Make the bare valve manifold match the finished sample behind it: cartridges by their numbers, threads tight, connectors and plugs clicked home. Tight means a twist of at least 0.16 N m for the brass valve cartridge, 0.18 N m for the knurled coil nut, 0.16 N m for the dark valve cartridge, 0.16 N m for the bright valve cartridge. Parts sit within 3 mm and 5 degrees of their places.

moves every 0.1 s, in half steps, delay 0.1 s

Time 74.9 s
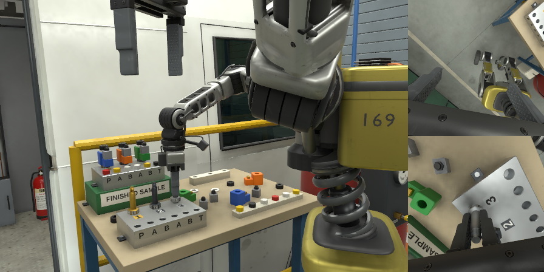C510 R474585468499600500502500400016e524505515 L482502357500600500536500593110e514460294

R500504500500616500500e498502499
R500504500500616500500
R500504500500618500500
R500504500500618500500
R502504501500618500500e498500499
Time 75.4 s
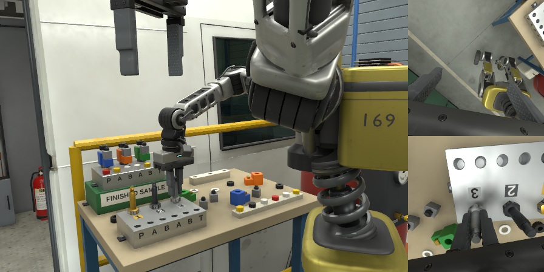C510 R474585468500600501414500450016e523506515 L482503357500600500536500593110e514460294

R502504501500618500500
R502504501500618500500
R502504501500616500500
R502504501500616500500e502504501
R502504501500616500500
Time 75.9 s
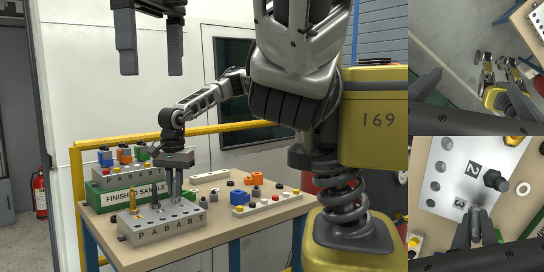C510 R474585468500600501415500552016e523507515 L482503357500600500536500593110e514460294

R502504501500616500500
R502504501500618500500e502504501
R502504501500618500500
R502504501500616500500
R503504500500616500500
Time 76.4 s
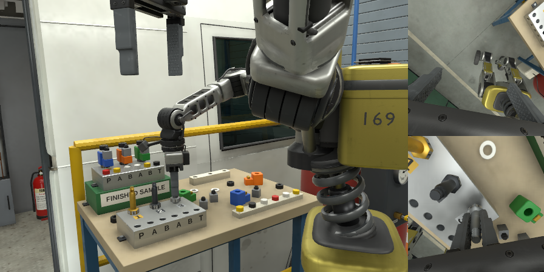C510 R474585468501600500506500600016e524508515 L482503357500600500536500593110e514460294

R503504500500616500500e500500503
R503504500500616500500
R501504498500616500500
R501504498500616500500
R501504498500616500500
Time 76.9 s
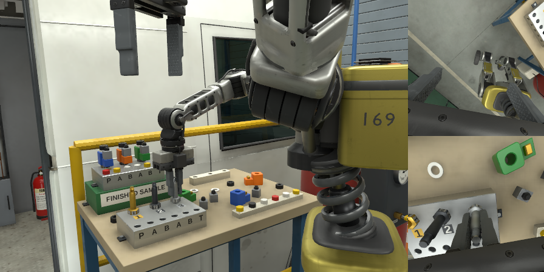C510 R474585468500600499590500543016e524509515 L482503357500600500536500593110e514460294

R501504498500610500500e500502500
R501504498500570500500
hold
hold
R500504500500500500500
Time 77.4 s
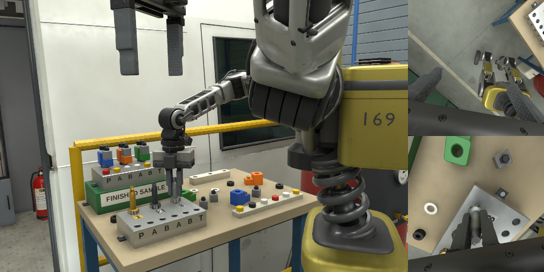C510 R474585468500600499598500481016e525509515 L482502357500600500536500593110e514460294

R500504500500500500510
R501502498
R500500500500490500500
R500496500500450500500
R500498500500408500500
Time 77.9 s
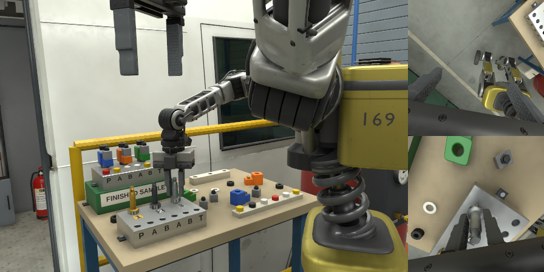C510 R474585468500600499600500496026e525509515 L482502357500600500536500593110e514460294

R500500500500388500500
R500500500500384500500e494492498
R500500500500384500500
R500500500500384500500
R500500500500384500500
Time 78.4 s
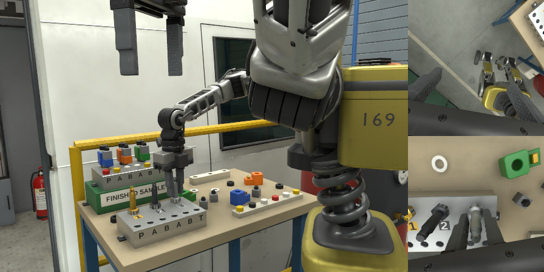C510 R474585468501600500553500585026e524508515 L482503357500600500536500593110e514460294

R500500500499384502500
R500500500499384502500e500494497
R500500500500384500500
R500498500500384500500
R500500500500384500500
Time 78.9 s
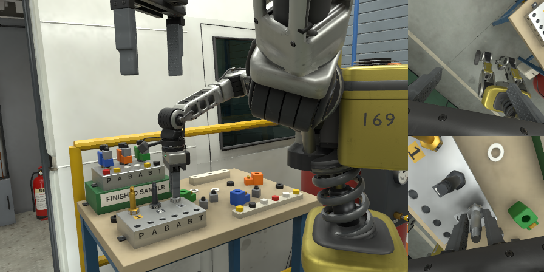C510 R474585468500600500450500587026e524507515 L482503357500600500536500593110e514460294

R500500500500384500500e498492499
R500500500500384500500
R500500500500384500500
R500500500500384500500
R500500500500384500500
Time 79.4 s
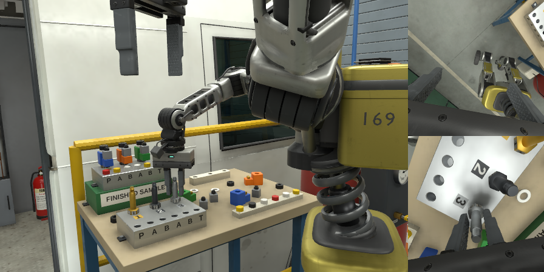C510 R474585468500600500400500497026e524507515 L482503357500600500536500593110e514460294

R500500500500384500500e500492500
R500500500500384500500
R500500500500384500500
R500502500500384500500
R500500500500384500500
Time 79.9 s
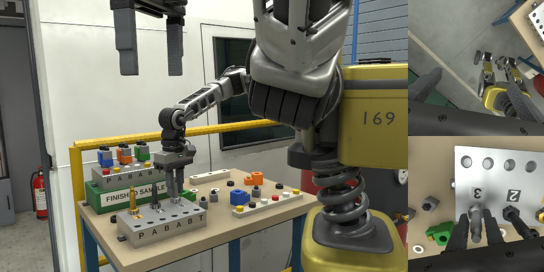C510 R474585468500600500455500411026e524506515 L482503357500600500536500593110e514460294

R500500500500384500500e500492500
R500500500500392500475
R500500500500432500500
R500500500500482500500
R500500500500544500500
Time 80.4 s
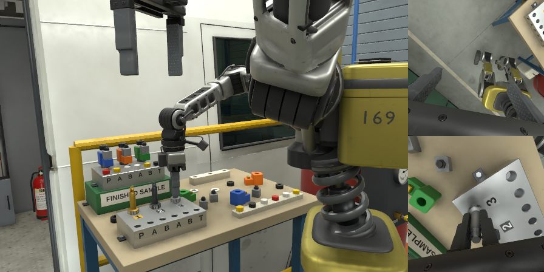C510 R474585468499600500520500402015e524505515 L482503357500600500536500593110e514459294

R500500500500592500500
R500500500500612500500e500500500
R500500500500616500500
R500500500500616500500
R500500500500616500500
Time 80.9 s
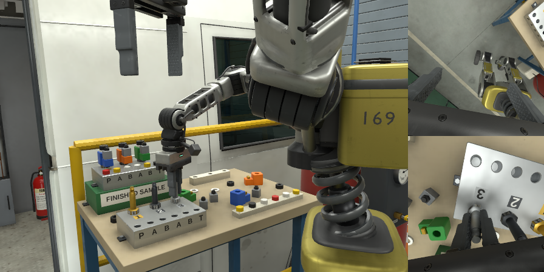C510 R474585468499600500434500425016e523506515 L482503357500600500536500593110e514460294

R500500500500616500500e500496500
R500500500500616500500
R502500501500616500500
R502500501500616500500
R502500501500616500500
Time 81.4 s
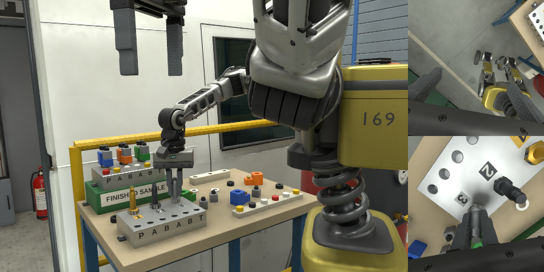C510 R474585468500600501402500522016e523507515 L482503357500600500536500593110e514460294

R502500501500616500500e502502501
R502500501500618500500
R502500501500618500500
R502500501500616500500e500502503
R502500501500616500500
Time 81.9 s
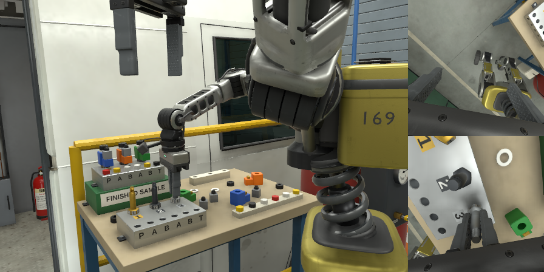C510 R474585468501600500473500596016e524508515 L482503357500600500536500593110e514460294

R502500501500616500500
R503500500500616500500e500502503
R503500500500616500500
R503500500500616500500
R501500498500616500500
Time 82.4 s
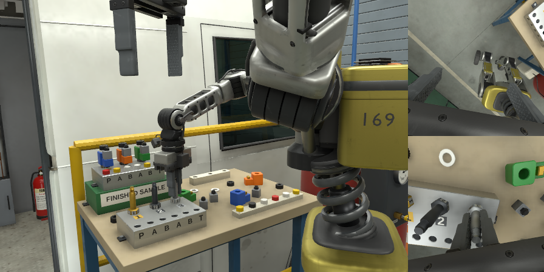C510 R474585468500600500579500561016e524509515 L482503358500600500536500593110e514460294

R501500498500616500500e500502500
R501500498500616500500
R501500498500608500500
R501500498500568500500
hold
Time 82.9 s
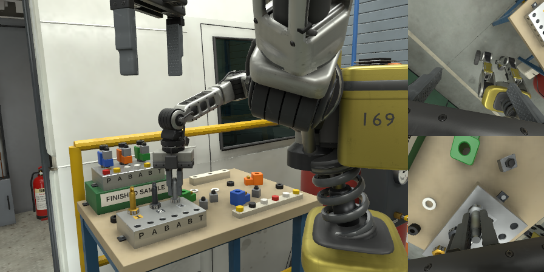C510 R474585468500600499599500483016e525510516 L482503358500600500536500593110e514460294

R501500498500504500500
hold
hold
R501500498500498500510
R501500498500490500500
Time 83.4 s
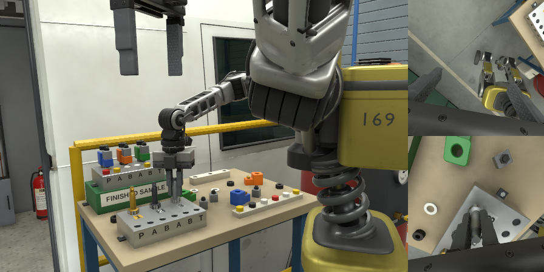C510 R475585468500600499598500482026e525510516 L482503357500600500536500593110e514460294

R500500500500450500500e496490499
R499500502500408500500
R499500502500388500500
R500500500500384500500
R500500500500384500500
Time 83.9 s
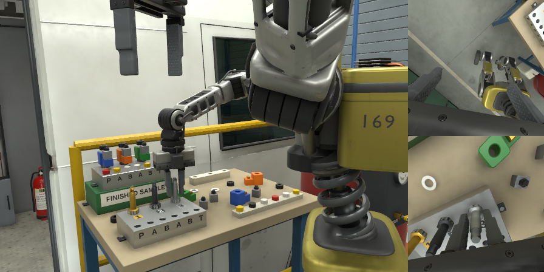C510 R475586468501600500583500556026e524509515 L482502357500600500536500593110e514460294

R500500500500384500500e497492498
R500500500500384500500
R500500500499384502500
R500500500500384500500
R500500500500384500500e498492499
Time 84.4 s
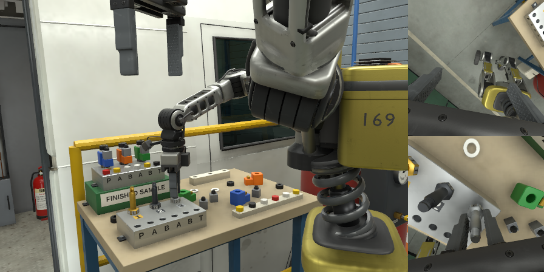C510 R475586468501600500490500600026e524508515 L482503357500600500536500593110e514460294

R498500499500384500500
R500500500500384500500
R500500500500384500500
R500500500500384500500
R500500500500384500500e500492500
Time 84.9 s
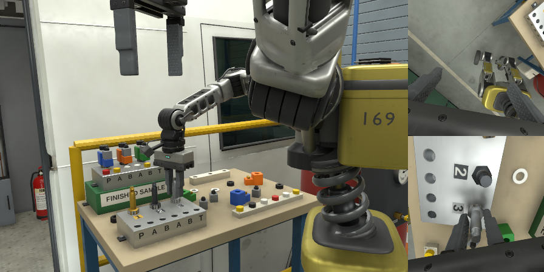C510 R474585468500600501408500539026e523507515 L482503357500600500536500593110e514460294

R500500500500384500500
R500500500500384500500
R500500500500384500500
R500500500500384500500
R500500500500384500500e500492500
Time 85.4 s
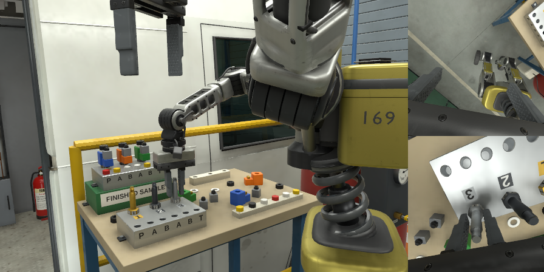C510 R474586468500600500422500437026e524506515 L482503357500600500536500593110e514460294

R500500500500384500500
R500500500500384500500
R500500500500384500500
R500500500500392500475
R500500500500432500500
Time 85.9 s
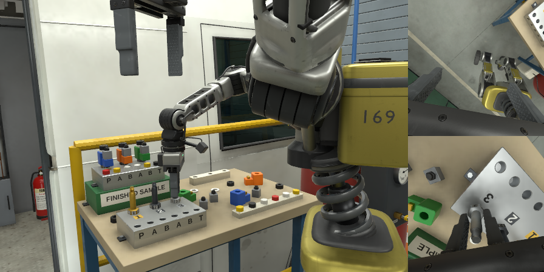C510 R474585468499600500516500401015e524506515 L482503357500600500536500593110e514459294

R500500500501484498500
R500500500501544498500e497494498
R500500500500590500500
R500500500500612500500
R500500500500616500500
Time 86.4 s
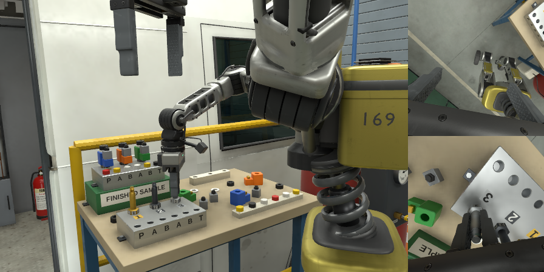C510 R474586468499600500472500404016e523506515 L482502357500600500536500593110e514460294

R500500500500616500500e498500499
R500500500500616500500
R500500500500616500500
R502500501500616500500
R502500501500616500500e502500501
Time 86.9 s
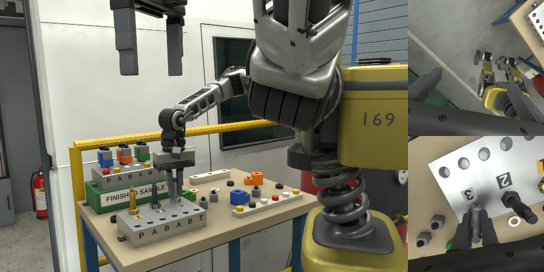C510 R474586468500600501402500479016e523507515 L482503357500600500536500593110e514460294

R502500501500616500500
R502500501500616500500
R502500501500618500500
R502500501500618500500e502502501
R502500501500616500500
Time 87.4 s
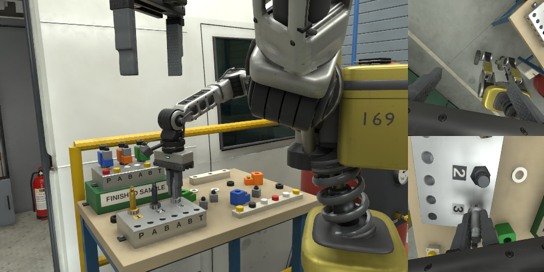C510 R474586468500600500435500576016e523507515 L482502357500600500536500593110e514460294

R502500501500616500500
R502500501500616500500e500502503
R502500501500616500500
R503500500500616500500
R503500500500616500500e500498503
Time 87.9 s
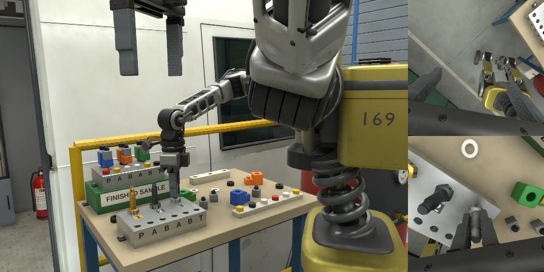C510 R474586468501600500536500593016e524509515 L482503357500600500536500593110e514460294

R503500500500616500500
R501500498500616500500
R501500498500616500500
R501500498500616500500
R501500498500608500500e503502502
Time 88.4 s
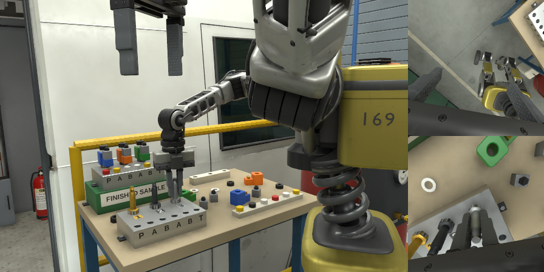C510 R474586468500600499599500512016e524510515 L482502358500600500536500593110e514460294

R501500498500568500500
hold
R500500500500504500500
hold
R500500500500500500522
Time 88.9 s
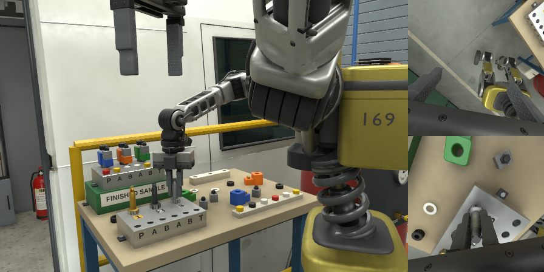C510 R474586468500600499598500482016e525510515 L482503357500600500536500593110e514460294

hold
R500500500500490500500
R500502500500450500500
R500504500500408500500
R500504500500388500500e496492499
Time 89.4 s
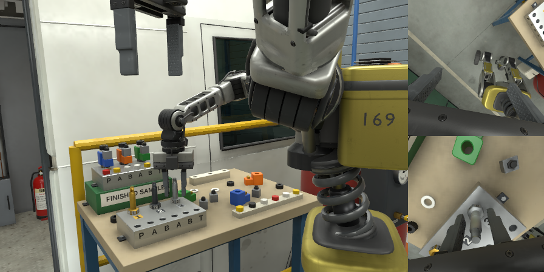C510 R474586468500600499599500517038e524510515 L482503357500600500536500593110e514460294

R500504500500384500500
R500502500500384500500
R500502500500384500500
R500504500499382502500e498494499
R500506500499382502500
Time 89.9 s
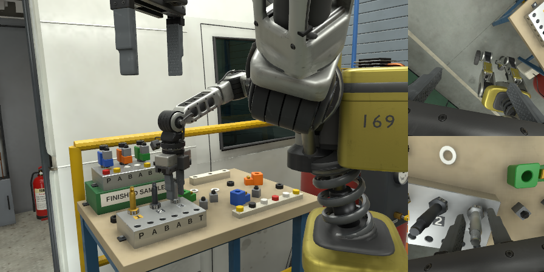C510 R475587468501600500531500595038e524509515 L482502357500600500536500593110e514460294

R500504500500382500500
R500506500500384500500
R500504500500384500500
R500504500500382500500e497494500
R500504500500382500500
